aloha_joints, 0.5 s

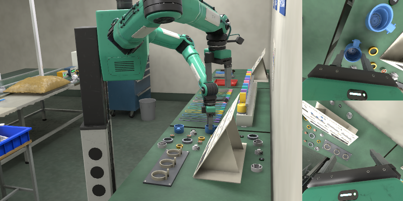R joints 134 66 -134 134 98 -75 36, 415 -302 415, 4 2 -100, 41 -91 0, 110. L joints 68 44 -116 101 -118 55 -110, 465 238 45, -1 -1 -100, -1 -100 1, 55. Torso joints 834. Base. Camera 195 -1530 684, -3 96 -26, 100 2 -5
[1.195, 0.761, -2.032, 1.767, -2.052, 0.953, -1.925, 0.50, 2.335, 1.152, -2.337, 2.341, 1.719, -1.305, 0.633, 1.00, 0.834, 0.000, 0.000, 0.000]

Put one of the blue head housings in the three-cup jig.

[1.215, 0.690, -2.028, 1.927, -2.130, 1.062, -1.735, 0.41, 2.333, 1.151, -2.339, 2.341, 1.716, -1.303, 0.634, 1.00, 0.835, 0.000, 0.000, 0.000]
